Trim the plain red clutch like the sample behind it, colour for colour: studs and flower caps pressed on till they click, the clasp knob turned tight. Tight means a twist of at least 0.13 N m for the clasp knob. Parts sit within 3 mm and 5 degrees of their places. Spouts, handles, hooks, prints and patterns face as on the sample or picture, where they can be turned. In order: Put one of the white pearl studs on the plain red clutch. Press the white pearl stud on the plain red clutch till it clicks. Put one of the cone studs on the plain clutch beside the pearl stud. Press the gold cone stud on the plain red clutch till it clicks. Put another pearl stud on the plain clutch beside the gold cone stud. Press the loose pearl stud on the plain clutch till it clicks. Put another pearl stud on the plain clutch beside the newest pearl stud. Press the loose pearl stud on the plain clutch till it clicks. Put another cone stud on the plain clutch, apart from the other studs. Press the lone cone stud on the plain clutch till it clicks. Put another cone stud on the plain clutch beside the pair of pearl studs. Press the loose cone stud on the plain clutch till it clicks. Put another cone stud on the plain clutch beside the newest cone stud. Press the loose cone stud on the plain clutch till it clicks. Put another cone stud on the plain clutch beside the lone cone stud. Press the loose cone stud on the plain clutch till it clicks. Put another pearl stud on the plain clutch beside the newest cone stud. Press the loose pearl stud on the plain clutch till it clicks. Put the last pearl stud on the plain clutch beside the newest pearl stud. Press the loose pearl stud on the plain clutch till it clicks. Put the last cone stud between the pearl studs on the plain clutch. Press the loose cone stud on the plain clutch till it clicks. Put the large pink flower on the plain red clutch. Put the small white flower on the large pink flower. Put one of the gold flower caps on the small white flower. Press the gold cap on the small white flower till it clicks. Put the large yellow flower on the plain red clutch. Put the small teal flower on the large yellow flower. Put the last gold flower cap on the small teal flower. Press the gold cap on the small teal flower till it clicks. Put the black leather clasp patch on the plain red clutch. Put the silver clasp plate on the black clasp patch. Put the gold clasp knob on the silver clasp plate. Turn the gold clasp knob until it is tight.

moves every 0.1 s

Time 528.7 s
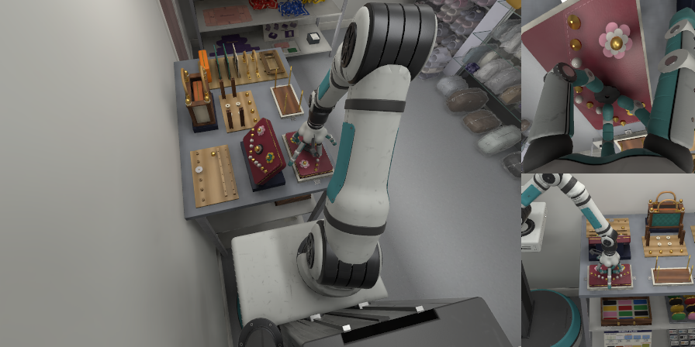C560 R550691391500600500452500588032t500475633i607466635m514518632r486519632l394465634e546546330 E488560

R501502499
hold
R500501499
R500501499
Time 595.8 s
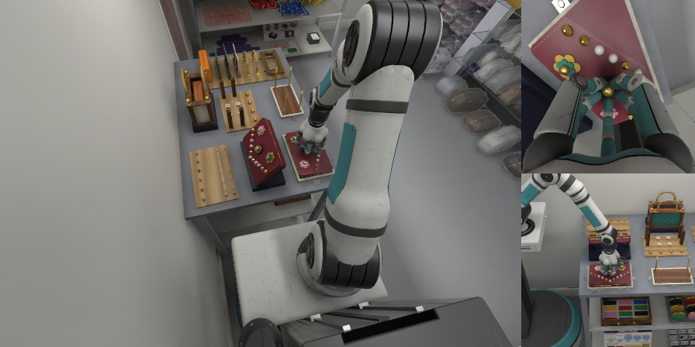C560 R550688390500600500539500408024t500480647i519494646m512516647r489516647l482494646e546545328 E488560

R500499499500447500500
R501499499500446500500
R501499499500446500500
R501499499500447500500
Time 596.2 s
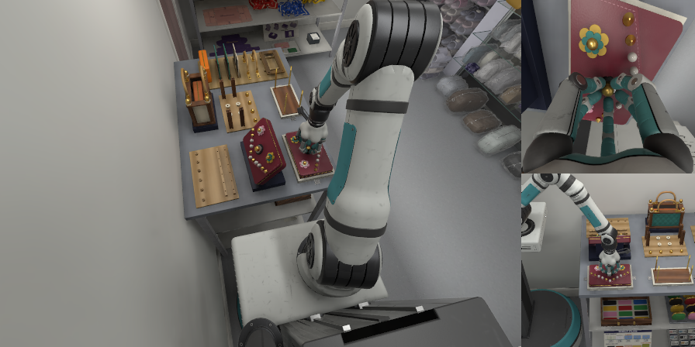C560 R550688390500600500593500464024t500480647i519494646m512516647r489516647l481494646e546545328 E488560

R500500499500447501500
R500500499500446501500
R501499500500446500500
R501499499500446500500
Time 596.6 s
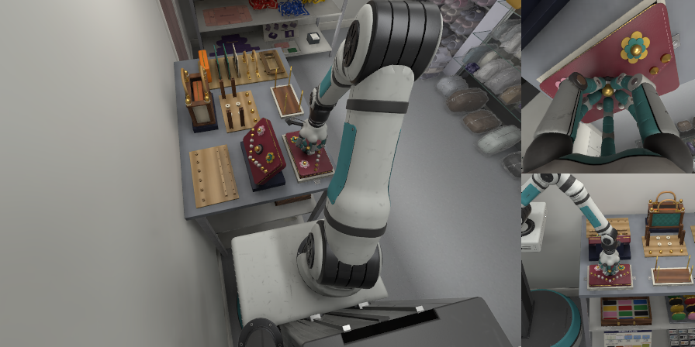C560 R551688391500600500591500540024t500480647i519494646m512516647r489516647l481494646e546545328 E488560

R500499499500446500500
R500499499500447500500
R500499499500447500500
R501499499500446500500
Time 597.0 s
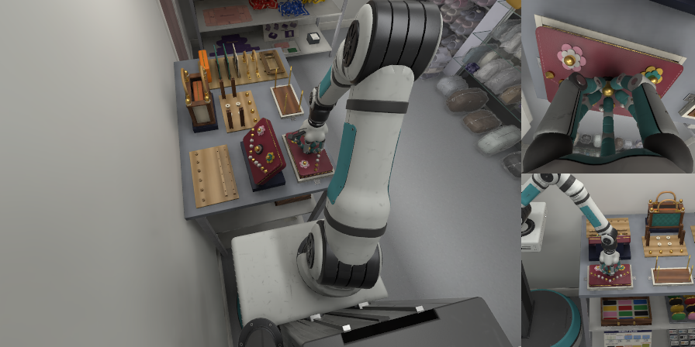C560 R550688390500600500536500593024t500480647i519494646m512516647r489516647l481494646e546545328 E488560

R501499499500446500500
R501499500500446500500
R500500500500447500500
R500500499500447500500
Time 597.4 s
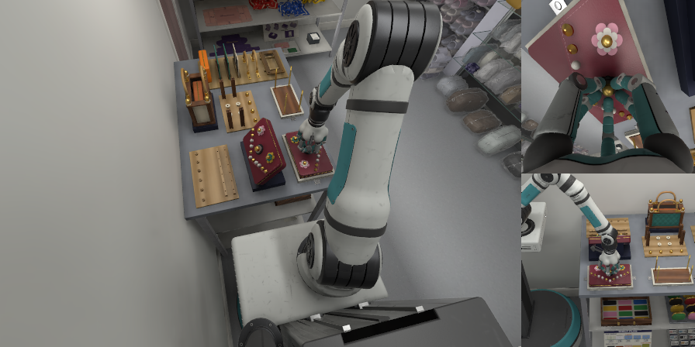C560 R550688391500600500459500591024t500480647i519494646m512516647r489516647l481494646e546545328 E488560

R500499499500446500500
R500499499500446500500
R501499499500446500500
R501499499500446500500
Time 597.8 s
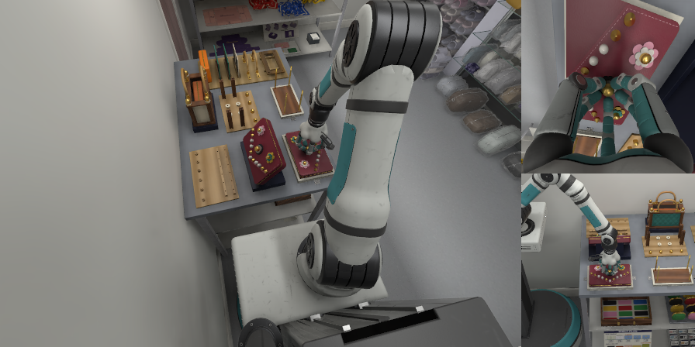C560 R551688390500600500406500534024t500480647i519494646m512516647r489516647l481494646e546545328 E488560

R501499499500447500500
R500499499500447500500
R500499499500446500500
R500499499500446500500
